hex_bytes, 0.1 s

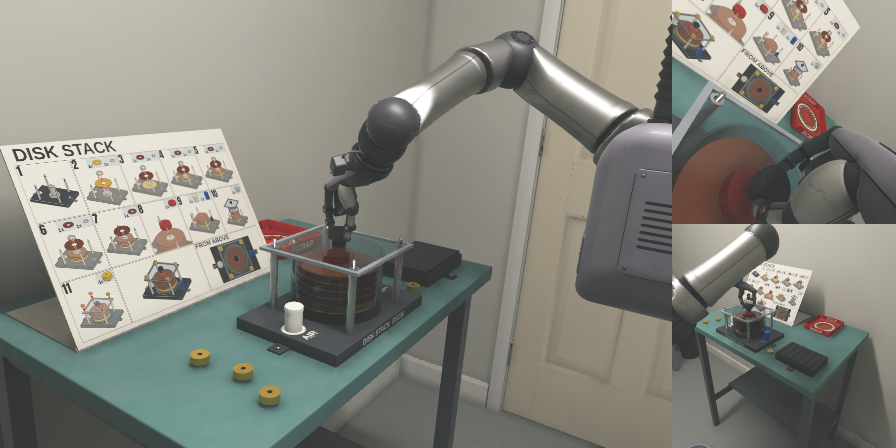R 18 241 822, 0 100 0, -53 0 84, 18, tips 13 18 104, 13 61 105, 5 38 52, -8 36 46. Base. Camera 388, 1 27 96, 100 -5 0

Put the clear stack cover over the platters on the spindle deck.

7F7804803800800800BCF7FD7EC8007FD815801800800800800800800800800800
